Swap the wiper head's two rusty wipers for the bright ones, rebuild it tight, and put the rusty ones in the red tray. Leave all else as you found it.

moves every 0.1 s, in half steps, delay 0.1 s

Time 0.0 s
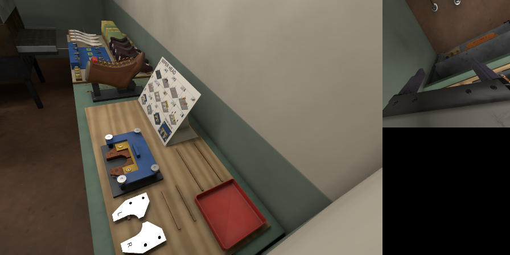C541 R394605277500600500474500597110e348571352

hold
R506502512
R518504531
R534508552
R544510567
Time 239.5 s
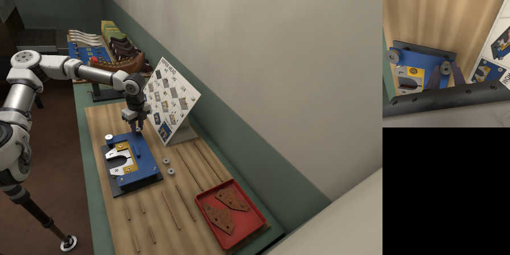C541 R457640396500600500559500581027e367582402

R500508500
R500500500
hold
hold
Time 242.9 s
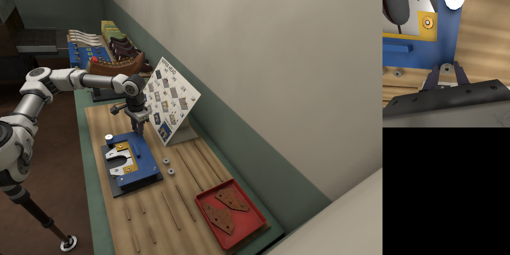C541 R457641396500600500427500568036e369598407

R500500500500378500500
R498500501500378500500
R498500501500378500500
R500500500500378500500
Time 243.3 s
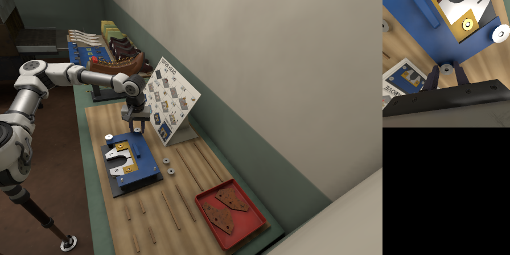C541 R457641396500600500402500481036e368591405

R500500500500380500500
R500500500500380500500e497470490
R500500500500378500500e497486495
R500500500501378497500e497500499
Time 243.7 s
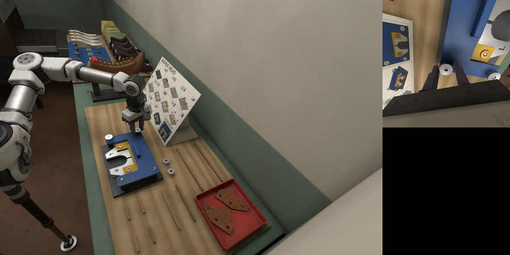C541 R457641395499600500450499413036e367584403

R500500500502378499500e496506502
R500498500500378500500e499496498
R500500500500378500500e501504502
R501500502500378500500
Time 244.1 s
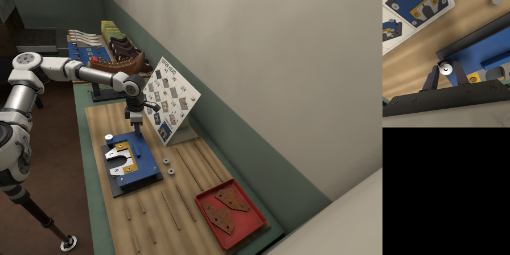C541 R457641395500600500533500406036e367583403

R500500500500380500500e501506502
R500500500500378500500e500500500
R500500500500378500500e499508503
R500500500502378499500e502498499
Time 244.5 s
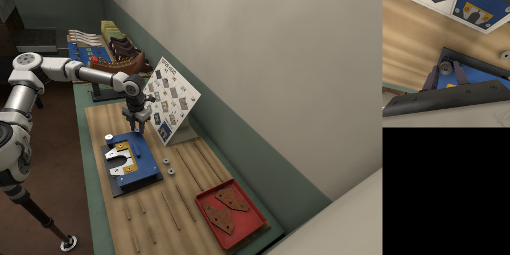C541 R457641396500600499593500463036e367584403

R500500500500380500500e501496497
R500500500500378500500e500498500
R500500500500386500464
R500500500500424500500
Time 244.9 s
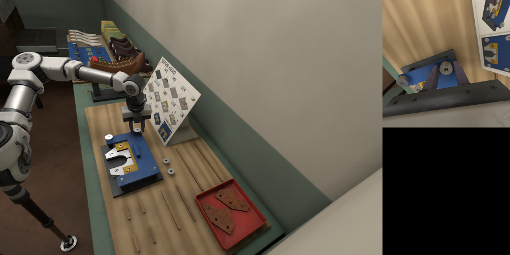C541 R457641396500600499589500546036e367583403

R500500500501466502500
hold
hold
R500500500
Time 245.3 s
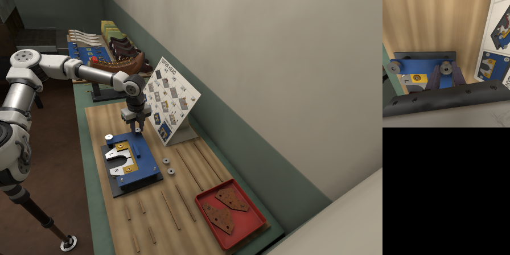C541 R457641396499600500575500566027e367581402

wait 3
R500500500500550500500e500526509
R500500500500600500500
R500500500500626500500
R502500499500626500500
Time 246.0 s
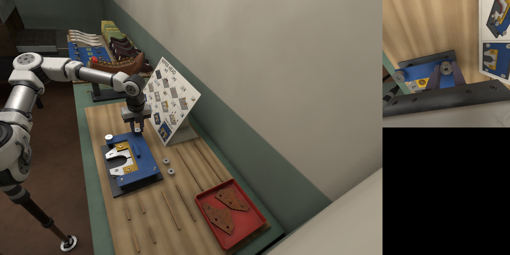C541 R457641396500600500592500538027e367585403

R502500499498626501500
R502500499498628501500e506544512
R502500499500628500500
R502500499500628500500
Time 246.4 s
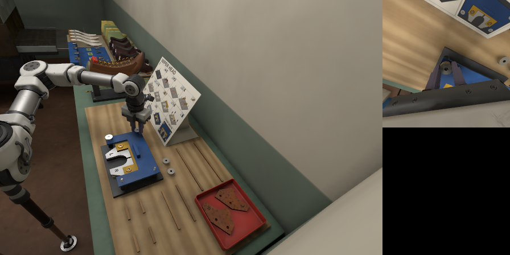C541 R457641396500600500588500452027e368593406

R502500499498628501500e504508503
R502500499498628501500
R502500499500628500500e504510503
R502500499500628500500e502496499
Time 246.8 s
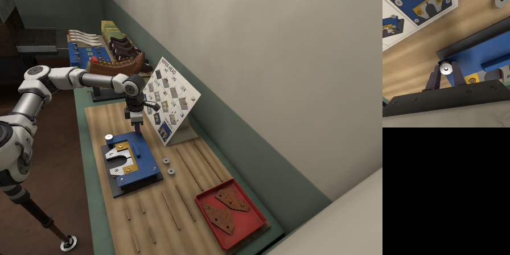C541 R457641396500600500517500401027e368597407

R504500498498628501500e502492499
R504500498498626501500
R504500498500628500500e502494499
R503500496500628500500
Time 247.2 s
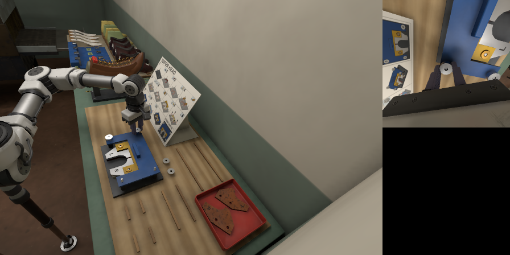C541 R457641396500600500434500425027e368598407

R501500497498628501500e505506502
R501500497498628501500e502494499
R501500497500628500500
R501500497500628500500e507504501
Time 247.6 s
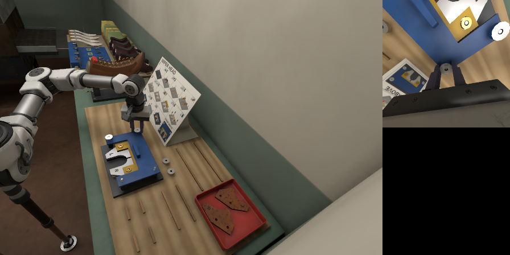C541 R457641396500600500400500494027e368598407

R501500497501628502500e502494499
R501500497501620502510
R501500497501580502509
R501500497500528500500
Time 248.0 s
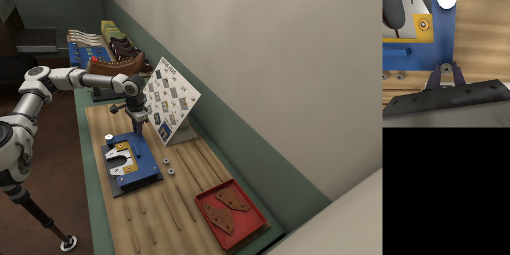C541 R457641396500600500440500580027e368598407

R501500497500462500500
R499500498501410502500e499468494
R498500501501382502500
R498500501500378500500
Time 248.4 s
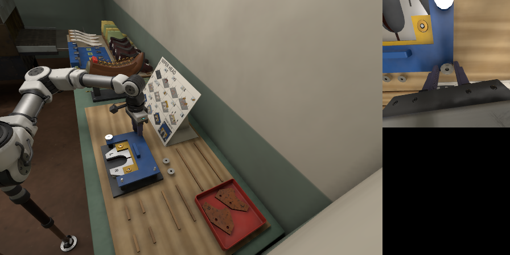C541 R457641395500600500429500570036e368596407

R500500500500378500500
R500500500500378500500
R500500500500378500500e495456487
R500500500500378500500
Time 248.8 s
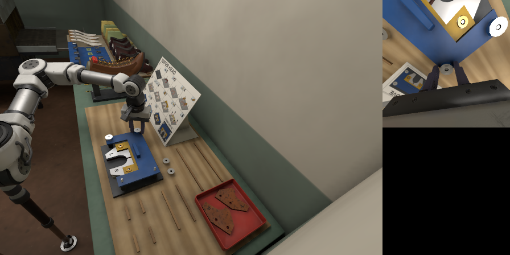C541 R457641395499600500400499492036e368589405

R501498502500378500500e496478493
R501500502502380499500e496494497
R500500500502380499500e497510504
R500500500500378500500e498504501
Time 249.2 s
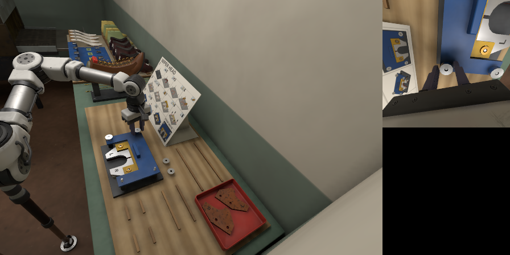C541 R457641396500600500441499419036e367583403

R500500500499378498500e497500499
R500500500500378500500e500500500
R500500500500378500500e499494498
R500500500500378500500e501504502
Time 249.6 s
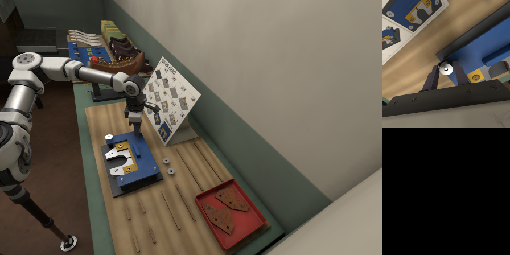C541 R457641396500600500522500403036e367584403

R500500500502378499500
R500500500500380500500e501506502
R500500500500380500500e500500500
R500500500500378500500e501508502
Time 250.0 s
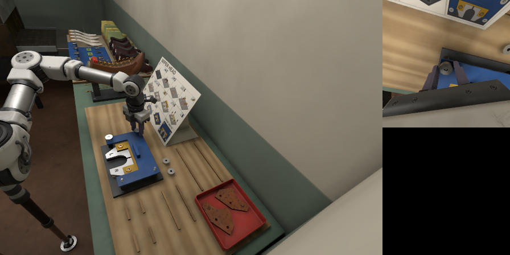C541 R457641396500600500588500453036e367583403

R500500500501378502500e502496499
R500500500500386500464
R500500500500424500500
R500500500500466500500
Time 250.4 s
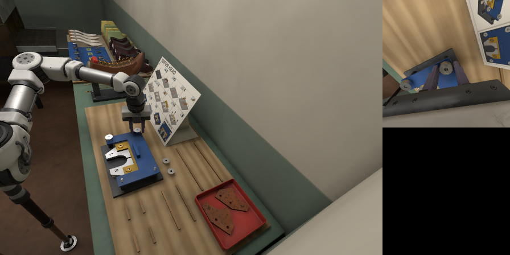C541 R457641396500600500594500534036e367582403

R500500500500492500500
R500500500
hold
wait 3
R500500500500550500500e500524509
